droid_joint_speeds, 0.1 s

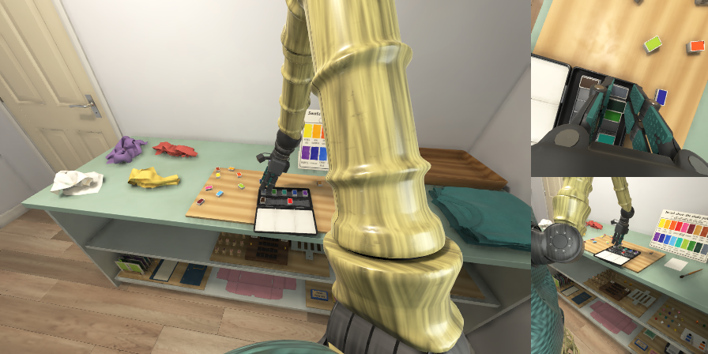R joints 150 13 -31 119 47 -35 61, 609 -474 64, 24 24 -94, 73 -69 1, 29. Torso joints 528. Base. Head -40 36. Camera 117 -56 572, 62 -52 -59, -64 -77 0

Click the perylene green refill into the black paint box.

[-0.04, 0.05, 0.04, 0.01, 0.03, 0.08, -0.04, 0.84, 0.000, 0.000, 0.000, 0.00, 0.00, 0.00]
